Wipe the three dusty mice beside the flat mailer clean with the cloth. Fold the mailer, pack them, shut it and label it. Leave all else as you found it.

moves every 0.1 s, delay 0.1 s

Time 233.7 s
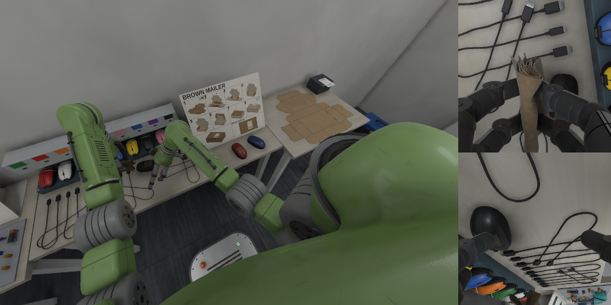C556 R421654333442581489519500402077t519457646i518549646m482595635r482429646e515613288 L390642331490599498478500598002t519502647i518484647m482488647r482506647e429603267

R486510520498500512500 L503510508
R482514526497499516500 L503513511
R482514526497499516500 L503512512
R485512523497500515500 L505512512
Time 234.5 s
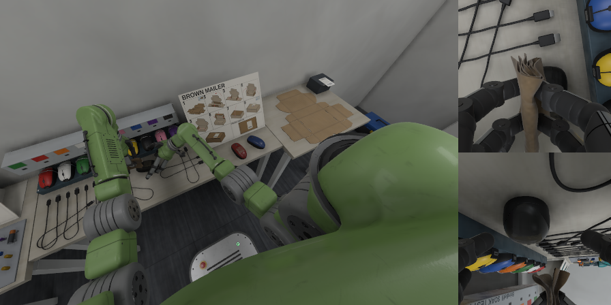C556 R408663347421559484520500402077t519457646i518549646m482595635r482429646e508618300 L393651340490599498477500597002t519502647i518484647m482488647r482506647e429607273

R486511499 L505512511
R487511496 L505512511
R489510496 L505510511
R494507497r500499500 L504506507
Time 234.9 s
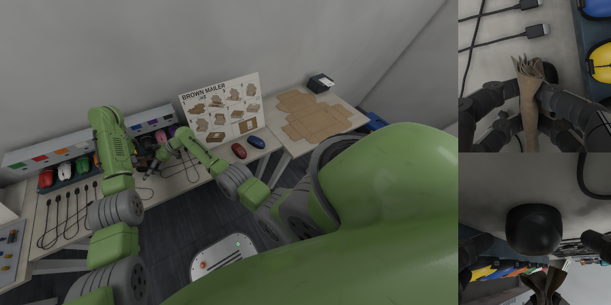C556 R403668347420557484520500402077t519457646i518549646m482595635r482430647e505618302 L395656345490599498477500597002t519502647i518484647m482488647r482506647e430608276

R498503499r500498500
Rr500497499
Rr500495499
Rr500494498
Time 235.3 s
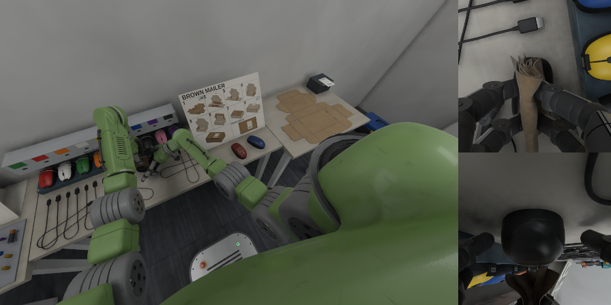C556 R401669347420557484520501402077t519457646i518549646m482595635r482430647e504618302 L395658347490599498477500597002t519502647i518484647m482488647r482506647e430608277

Rt500503500i500492500r500494497
Rt500513500i500483500r500494497
Ri500483501r500494497
Ri500485501r500493497
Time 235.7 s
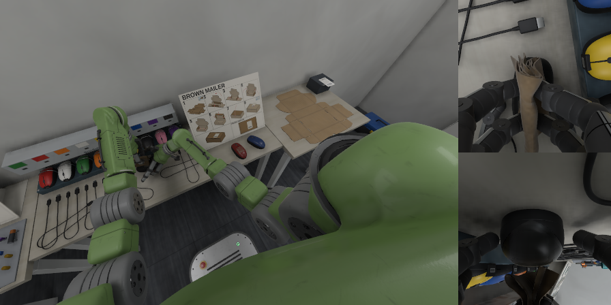C556 R401669347420558484520501402054t519467646i518536647m482595635r482430647e504618302 L395658347490599498477500597002t519502647i518484647m482488647r482506647e430608277

Rt500505499i500486500
Rt500510496i500484498r500493497
Rt499512496
Rt499515495
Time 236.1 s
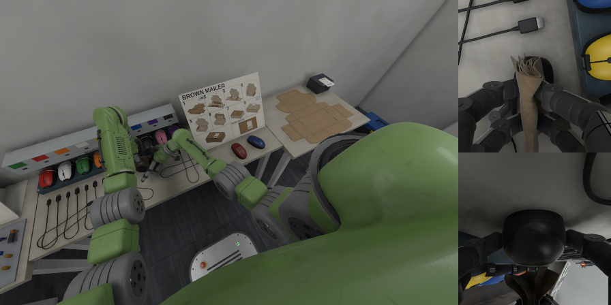C556 R401669347420558484520501402050t518467645i518533648m482595635r482429646e504618302 L395658347490599498477500597002t519502647i518484647m482488647r482506647e430608277

Rt499518495
Rt500521494r500493498
Rt501522493
hold
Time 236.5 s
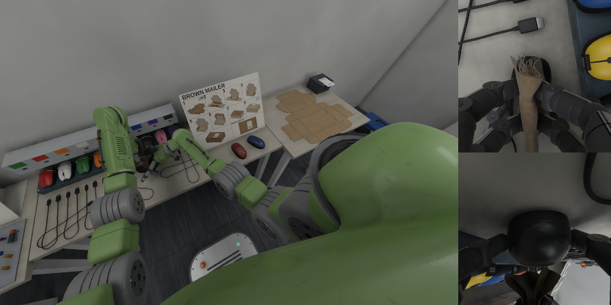C556 R401669347420558484520501402049t518474644i518539649m482595635r482429647e504618303 L395658347490599498477500597002t519502647i518484647m482488647r482506647e430608277

hold
L502504498500501502500
L503513495499503505500
L505517495499503506500
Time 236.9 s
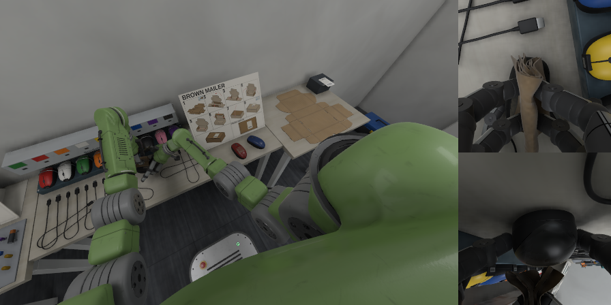C556 R401669347420557484520500402049t519476643i518541649m482595635r482429647e504618303 L396660346487599498479499598002t519502647i518484647m482488647r482506647e431610276

L505514497499502504500
L504505500
L504501500500500501500
L508501499500500502500t500487493i500518492m500519491r500481490
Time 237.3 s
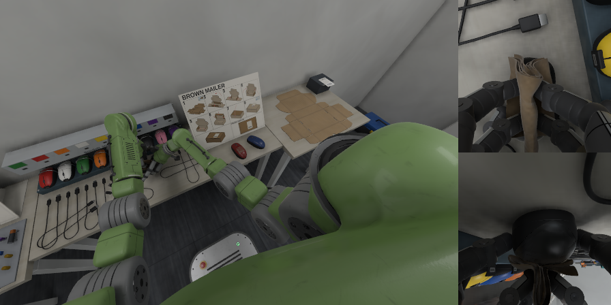C556 R401669347420557483520500402049t519476643i518541649m482595635r482429647e504618303 L397663346483599497481499598002t519502647i518484647m482488647r482506647e433612275

L514503499499500503500t500485491i500522490m500522489r500478488
L518505499499500504500t500482490i500525489m500525487r500475486
L518507500499500503500t500480489i500528487m500528485r500473484
L512507502499500502500t500479487i500530485m500531483r500470481
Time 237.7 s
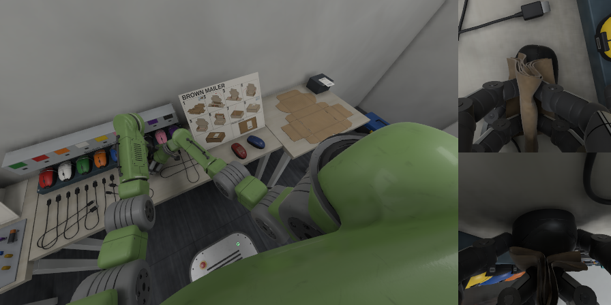C556 R401669347420557483521501402049t519476643i518541649m482595635r482428647e504618303 L402664346478598497481499598002t519502647i518484647m482488647r482506647e437614274

L505505504t500477485i500533482m500533480r500467478
L497503503500499499500r500468479
L488501500501499497500
R500500500500502499500 L480500498501499496500
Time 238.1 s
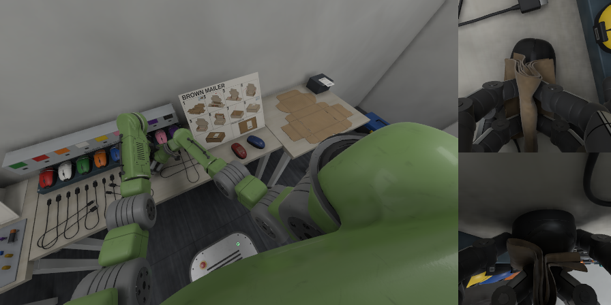C556 R401669347419557483521500402049t519476643i518541649m482595635r482429647e504618303 L401664347481598497482499598002t519501647i518484646m482488646r482506647e435613276

L476501496501499496500m500533481
L477502495501499496500
L479503495501500497500
L487502495500500498500
